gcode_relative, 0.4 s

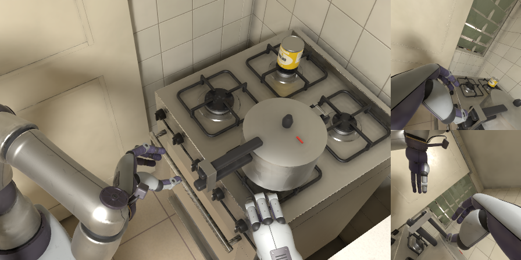R 528 -201 251, 36 80 -48, -3 53 85, 34, tips 17 26 137, 25 76 138, 6 77 138, -14 78 134. L 407 -26 268, 82 3 -57, 5 -100 1, 60, tips 17 -13 137, 26 -89 138, 5 -89 138, -15 -90 134. Camera 252 -431 1023, 28 50 -82, 87 -49 0

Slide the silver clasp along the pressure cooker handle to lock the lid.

T1 G91 G1 X-0.1 Y0.0 Z0.0 A0.0 B0.0 C0.0 S34.6
T2 G91 G1 X-11.6 Y8.9 Z7.4 A0.0 B0.0 C0.0 S79.2
T2 M100 (thumb) 0.0 7.7 0.0
T2 M100 (index) 0.7 -8.9 0.1
T2 M100 (middle) 0.0 -8.9 0.0
T2 M100 (ring) -0.7 -8.8 0.3
